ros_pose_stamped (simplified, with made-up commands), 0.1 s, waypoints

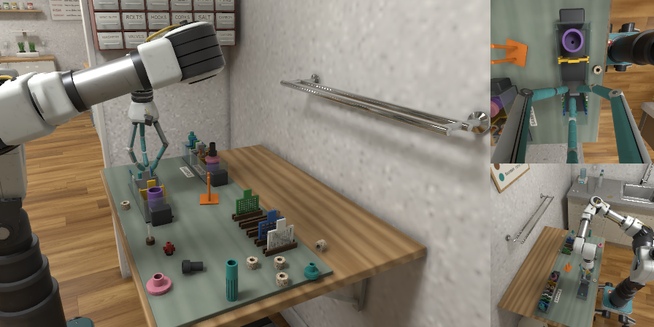R 377 82 907, -1 7 -100, -85 53 5, 21, tips 0 -17 199, 15 8 199, -15 9 199. Base. Camera 186 -972 1332, 41 83 -38, 90 -44 0
pose: {position: {x: 0.3772, y: 0.0819, z: 0.9072}, orientation: {x: -0.484, y: 0.874, z: 0.034, w: 0.012}}
gripper: {position: 0.0212}
thumb: {thumb_x: 0.0000, thumb_y: -0.0170, thumb_z: 0.1995}
index: {index_x: 0.0148, index_y: 0.0083, index_z: 0.1990}
middle: {middle_x: -0.0146, middle_y: 0.0088, middle_z: 0.1992}
base: {forward: 0.0000, left: 0.0000, turn_left: 0.000}

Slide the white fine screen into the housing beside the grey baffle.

pose: {position: {x: 0.4265, y: -0.0096, z: 0.9179}, orientation: {x: -0.484, y: 0.874, z: 0.034, w: 0.010}}
gripper: {position: 0.0214}
thumb: {thumb_x: 0.0000, thumb_y: -0.0162, thumb_z: 0.1994}
index: {index_x: 0.0146, index_y: 0.0081, index_z: 0.1989}
middle: {middle_x: -0.0151, middle_y: 0.0087, middle_z: 0.1998}
base: {forward: -0.0001, left: 0.0001, turn_left: 0.000}
